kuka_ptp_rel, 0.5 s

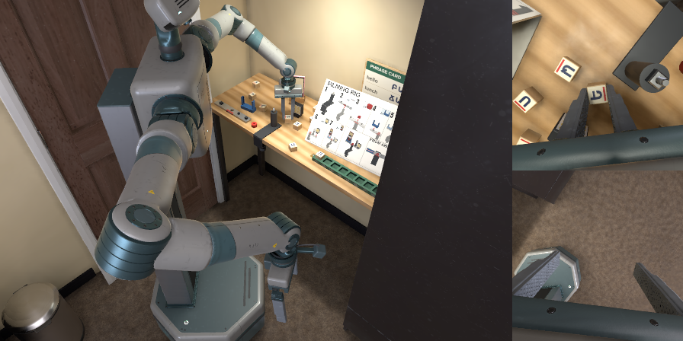R joints 2 109 -30 133 81 -54 56, 357 -505 285, 8 -2 -100, -26 -96 0, 128. L joints 41 77 -81 90 83 -50 -77, 418 583 38, 0 -9 -100, -100 0 0, 31. Torso joints 890. Base. Camera 316 -1027 1249, -3 71 -70, 100 0 -4

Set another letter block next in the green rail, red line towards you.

R: PTP_REL {A1 -0.14, A2 -0.16, A3 0.31, A4 -0.09, A5 0.07, A6 -0.25, A7 -0.02}
L: PTP_REL {A1 4.21, A2 -0.95, A3 3.87, A4 14.62, A5 -7.88, A6 -9.85, A7 28.52}
L: GRIP(0.0)
